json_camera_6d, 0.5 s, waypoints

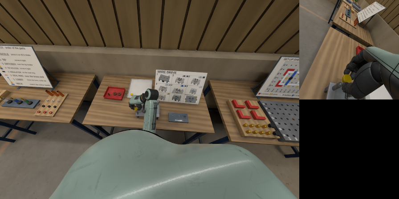R -108 72 818, 0 55 84, -92 -33 21, 19, tips 19 38 148, 31 77 150, 8 75 149, -14 52 67. Base. Head -26 56. Camera 889, 0 -56 -83
{"arm": {"position": [-0.108, 0.072, 0.818], "rotation": [-0.390, 0.769, -0.506, -0.921, -0.326, 0.214], "gripper": 0.019, "thumb": [0.019, 0.038, 0.148], "index": [0.031, 0.077, 0.150], "middle": [0.008, 0.075, 0.149], "ring": [-0.014, 0.052, 0.067]}, "base": [0.000, 0.000, 0.000], "head": [-0.458, 0.979]}

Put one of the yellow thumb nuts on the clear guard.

{"arm": {"position": [-0.106, 0.078, 0.827], "rotation": [-0.282, 0.798, -0.533, -0.959, -0.235, 0.156], "gripper": 0.004, "thumb": [0.021, 0.048, 0.145], "index": [0.030, 0.070, 0.148], "middle": [0.008, 0.071, 0.147], "ring": [-0.014, 0.052, 0.067]}, "base": [0.000, 0.000, 0.000], "head": [-0.455, 0.979]}
